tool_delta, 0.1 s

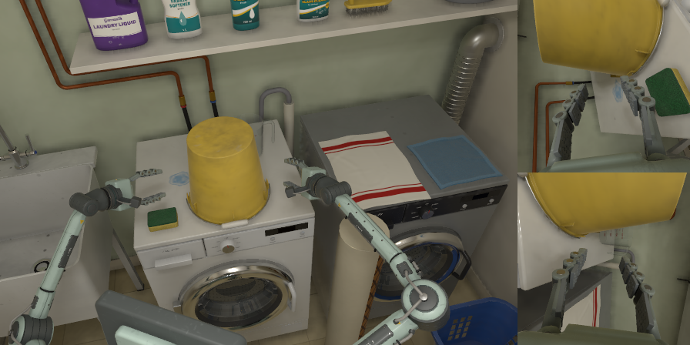R 49 868 918, -44 43 79, 7 -86 51, 60. L -358 866 889, 56 43 71, 7 83 -56, 60. Camera 1887, -4 68 73, 100 5 0

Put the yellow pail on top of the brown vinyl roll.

R496506535504500488500 L478487536502494511500
